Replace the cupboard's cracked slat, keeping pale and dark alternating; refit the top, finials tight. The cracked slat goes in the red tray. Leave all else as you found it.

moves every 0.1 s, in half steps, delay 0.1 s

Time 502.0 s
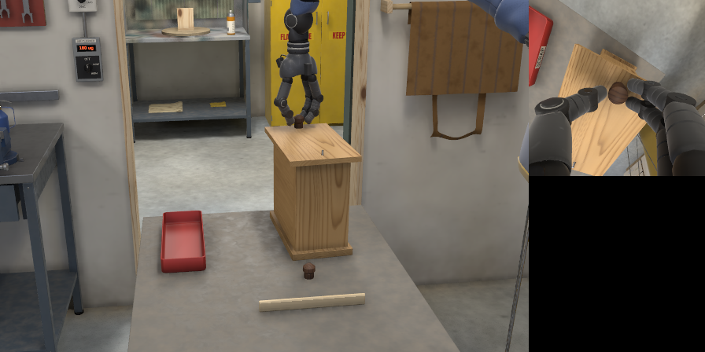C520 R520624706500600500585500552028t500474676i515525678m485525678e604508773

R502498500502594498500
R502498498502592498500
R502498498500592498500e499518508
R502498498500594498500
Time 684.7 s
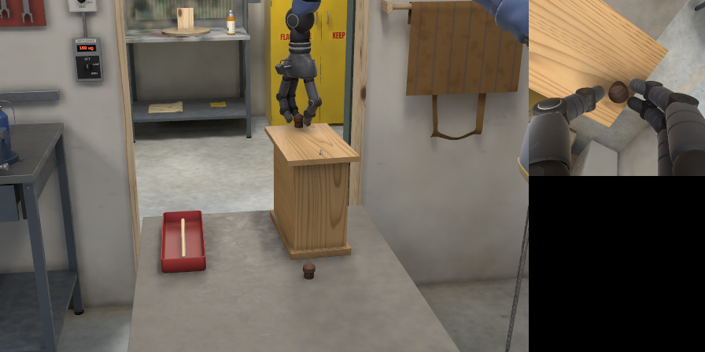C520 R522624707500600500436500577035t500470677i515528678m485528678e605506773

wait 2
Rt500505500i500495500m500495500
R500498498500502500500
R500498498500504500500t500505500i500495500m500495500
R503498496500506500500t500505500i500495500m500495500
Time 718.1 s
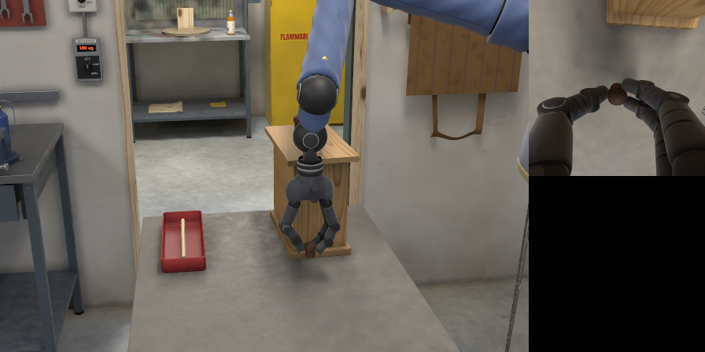C520 R525674613500600500597500525019t500477676i515516677m485521678e550527699

R507390495498428500500t500510497i500493498m500491497e538406501
R507392505498428500500
R508392512500426500500
R509394516500424500500m500491497
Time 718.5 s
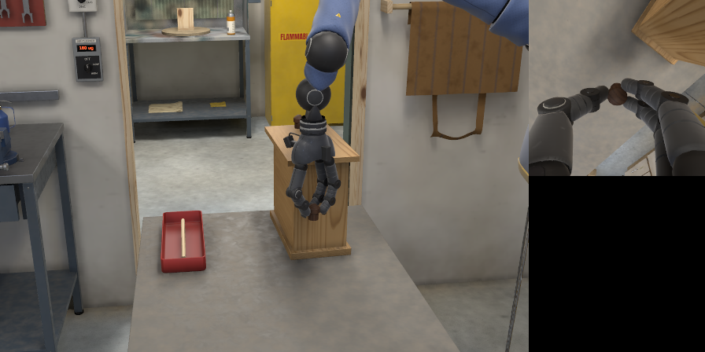C520 R526651614500600500570500572018t500477676i515515677m485520678e559505699

R508396520500424500500e556416515
R509400526500426500500e560418517
R510400532500424500500e560430529
R510404545500424500500e552456557
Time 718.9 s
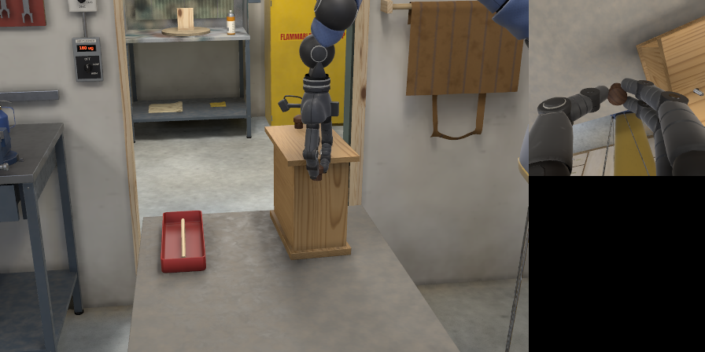C520 R528628619499600500518500598018t500477676i515515677m485520678e572485703

R514416556500428500500e551466563
R515436572500428500500e549478574
R517460585500432500500e538504589
R516500586500438500500e514538596
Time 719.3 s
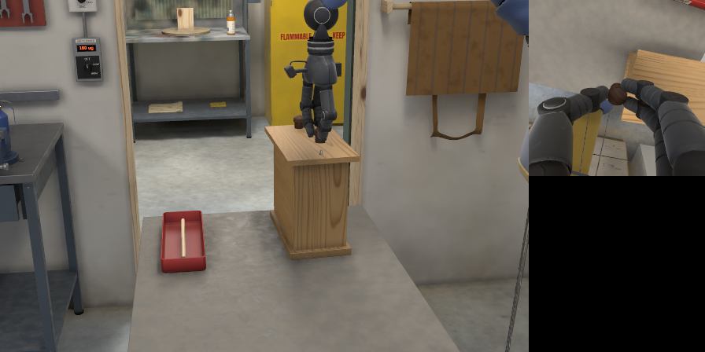C520 R530613631499600500470500595018t500477676i515515677m485520678e585476717

R514534576500446500500e500546575
R510548545502462498500
R504540513502480500500
R503522494502492500500
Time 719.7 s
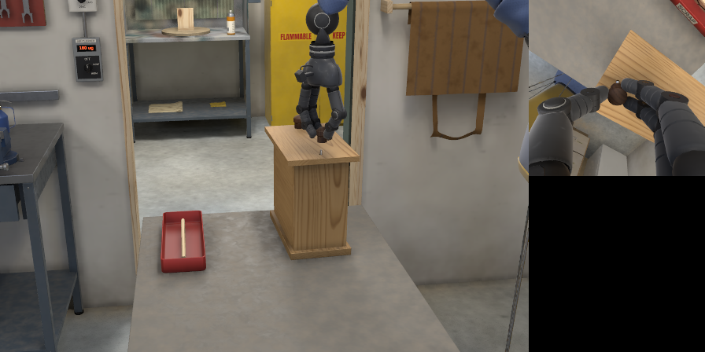C520 R533617648500600499435501576018t500477676i515515677m485520678e587482732

Rt500506498i500496499m500493498
hold
hold
R502498500
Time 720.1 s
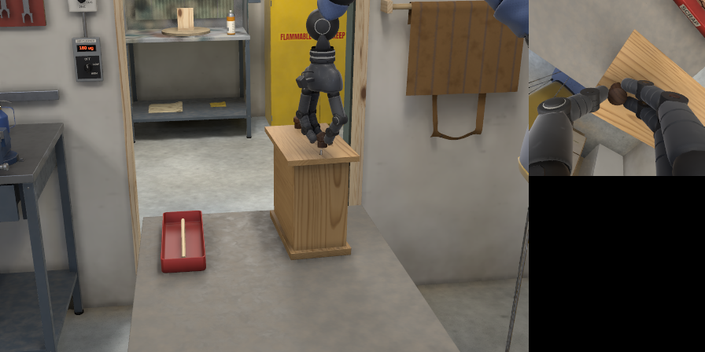C520 R533620648500600500432500574019t500477676i515516678m485520678e586484732

hold
R501500496502500500500
R499502494504500499500
R497504493504500499500
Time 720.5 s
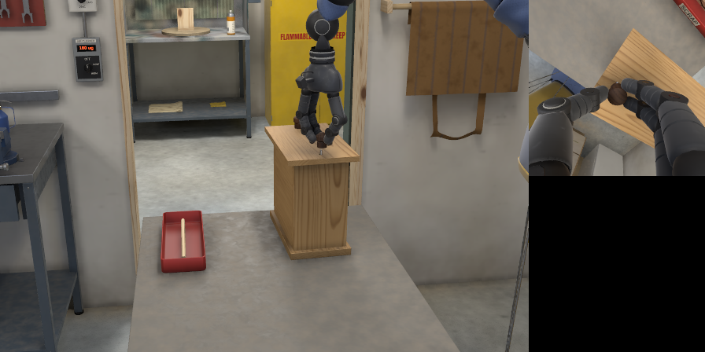C520 R533621648500600501432499574019t500477676i515516678m485520678e585484732

R499504496
R500504498502500500500
R502504498e491516506
R502504498e487526514
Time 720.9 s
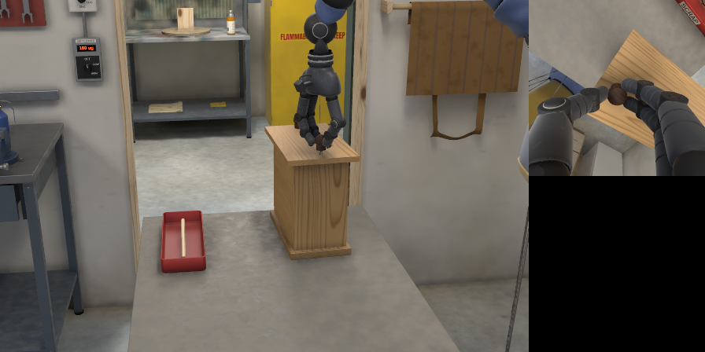C520 R532622647501600503432498573019t500477676i515516678m485520678e584484729

R502506498e486530518
R502506498e487526514
R502506498e490518508
R503504496
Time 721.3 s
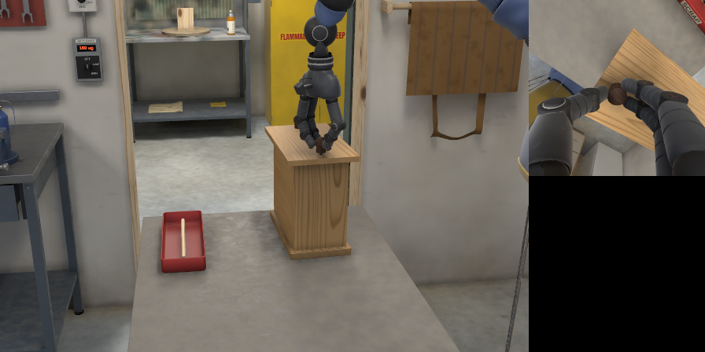C520 R532624648501600503432498573019t500477676i515515678m485520678e581489732

Rt500509497i500496498
R502498498t500511497i500495498m500493498
hold
Rt500511496
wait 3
R502498498500518500500m500492497
R502498498500538502500
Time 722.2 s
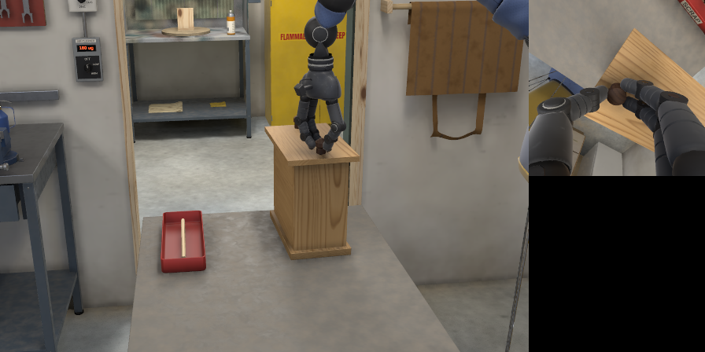C520 R532624647501600503432498573018t500476676i515515677m485519677e581489732

R502498500500562502500t500510497m500493498
R502498500500586500500t500509497i500496499e494524519
R502498500500594500500
R502498498500598500500
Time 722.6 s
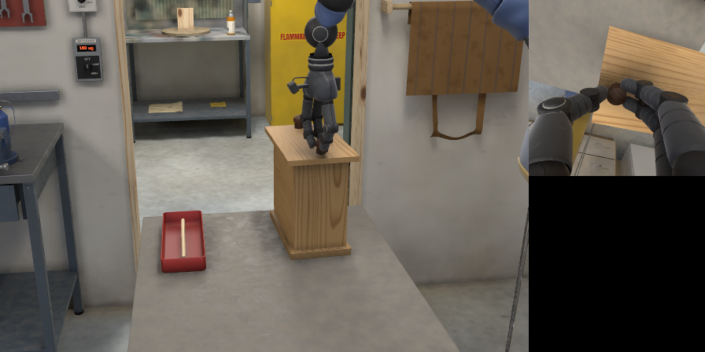C520 R532624648500600502472498596018t500476676i515515677m485519677e580493735

R502498498500596500500e494524519
R502498498500596500500
R504498499500598500500e495524517
R502498498500596500500
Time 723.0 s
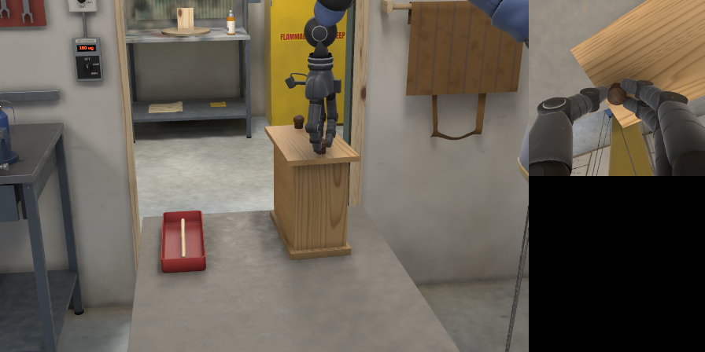C520 R532624648500600501544499590018t500476676i515515678m485520678e579498739

R502500498500596500500e495524517
R504498499500594498500
R504498499500592498500e496522511
R505500497502592498500
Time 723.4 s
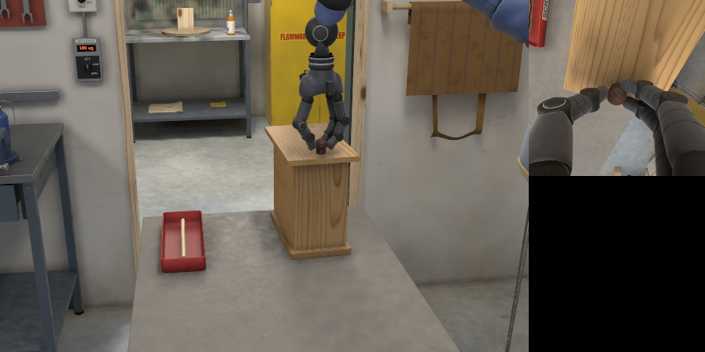C520 R532624648500600500593500537018t500476676i515515678m485520678e578502742

R505498497502592498500e494520509
R505498497500592500500
R505500497502590500500e496520511
R503500496502592498500
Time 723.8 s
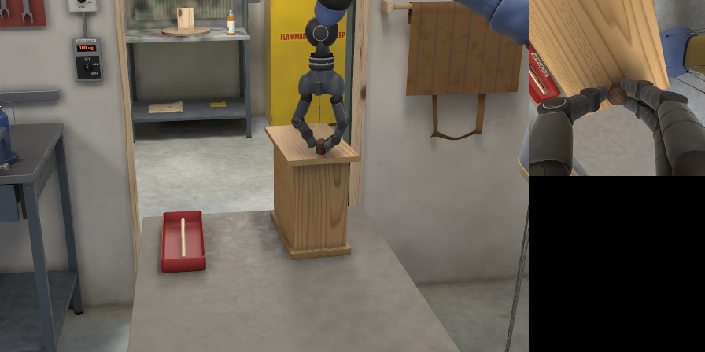C520 R533624648500600500595500468018t500476676i515515678m485520678e577506744

R503500494500592498500e495518507
R503500494500592498500
R503498494502594498500
R503500494502592498500e493518505
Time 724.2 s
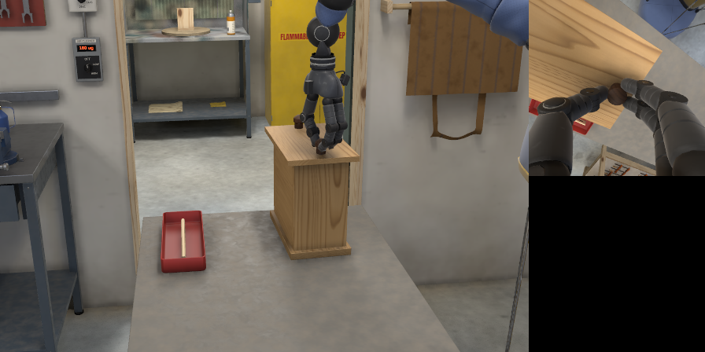C520 R533624648500600500551500414018t500477676i515515678m485520678e576509745

R503500494500592498500
R501498494500592498500e496518509
R501500496502592498500
R501500496502592498500e495518505
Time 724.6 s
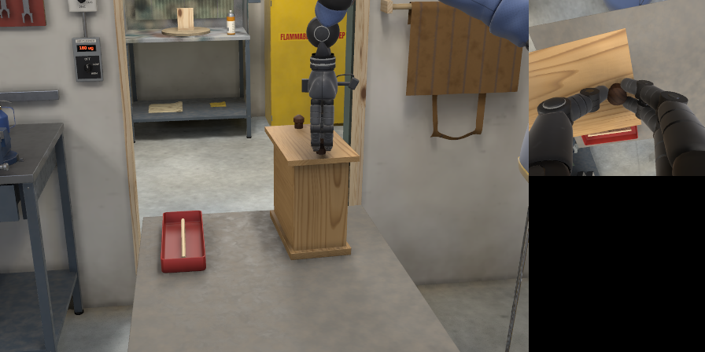C520 R533624648500600500483500401018t500477676i515515678m485520678e575513746

R501500496500592500500
R501500496500592500500e497518507
R499500496502592498500
R499500496502590498500
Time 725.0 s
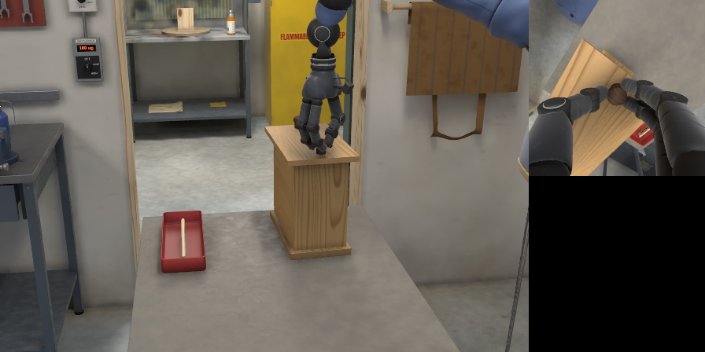C520 R533624647500600500423499436018t500477676i515515678m485520678e574516747

R500500498500562498500e499514506
R502500498500522500500
R502498498500504500500
hold
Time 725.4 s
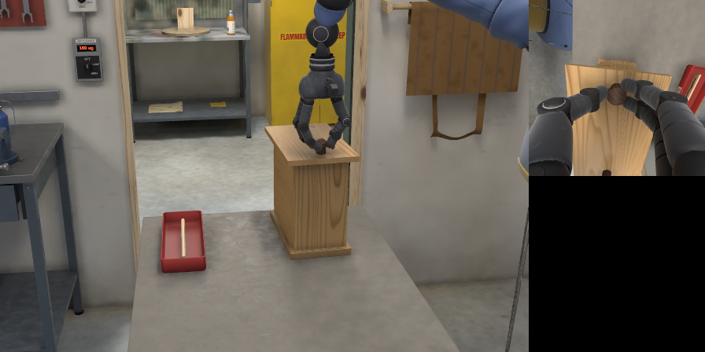C520 R533624647500600500403500476018t500476676i515515678m485519677e573517746

Rt500508498i500497499m500494498
R502500498500498500500t500503499i500499499m500498499e502496500
R502500498500494500500t500499500i500501500m500501500e504486499
R504498501500486500500t500498500i500502500m500502500e506488501
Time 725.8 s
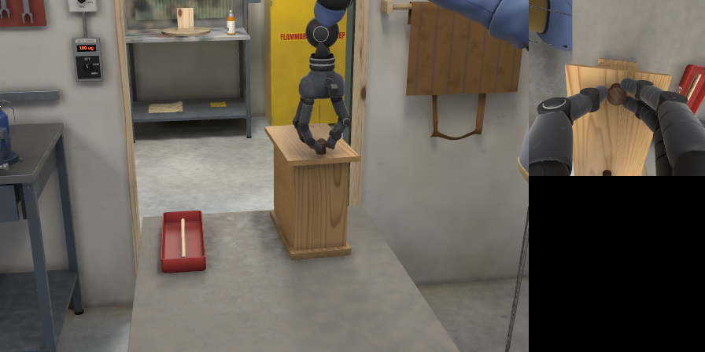C520 R533624647500600500403500476018t500476676i515515678m485519677e573517746

R504498501500476500500t500497500i500503500m500503500
R504498501500452502500t500497500i500503500m500503500
R504498501500424502500t500499500e506492501
R502498500500412502500t500502500
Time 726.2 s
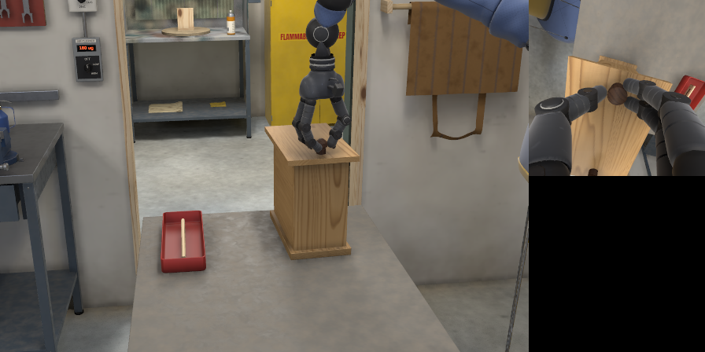C520 R533624647500600500411500455025t500473677i515519678m485523678e574514746

R502496498500408502500e504488499
R502496500500406502500
R500498500500406502500i500498499e506488499
R500498500500408500500
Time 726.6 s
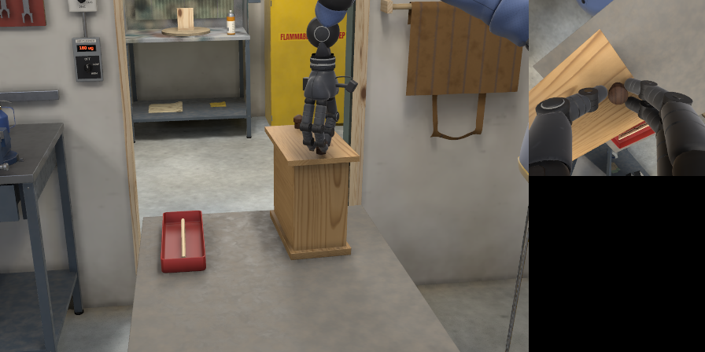C520 R533624648500600500460500408025t500474676i515520678m485524678e576511746

R500496498500408500500e504488499
R500498498498408502500
R501498496500406502500i500497499e505486497
R500496498500408502500
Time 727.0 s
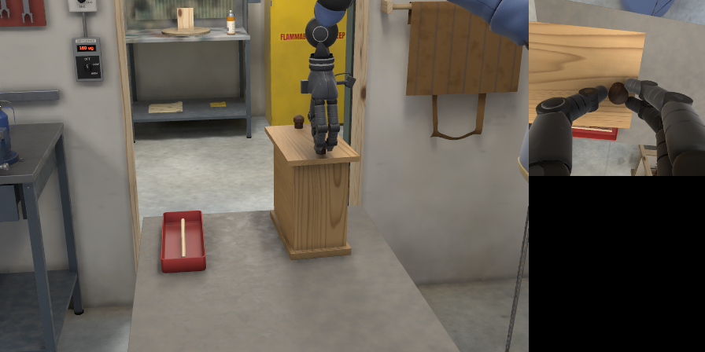C520 R533625648500600500530500405025t500475676i515520678m485524678e577508745

R499496496500406502500e503484493
R501498494500406502500
R501498496500408502500i500497500e505486495
R501498496498408502500
